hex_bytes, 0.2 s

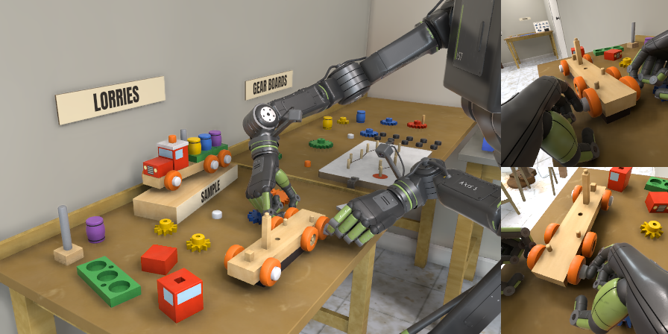R 84 421 880, 54 82 -19, -53 16 -83, 15, tips 17 25 107, 18 67 105, 6 43 74, -10 40 66, -22 39 59. L 164 433 814, -61 78 13, 60 35 72, 14, tips 18 -26 106, 18 -67 104, 6 -43 74, -10 -40 66, -22 -39 59. Base. Camera 1244, 0 34 94, 100 -1 0

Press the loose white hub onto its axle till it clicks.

800800800800800800D5180080080080180A814800800800800800800800800800800800800800800800D638008008008027EC80F800800800800800800800800800800800800
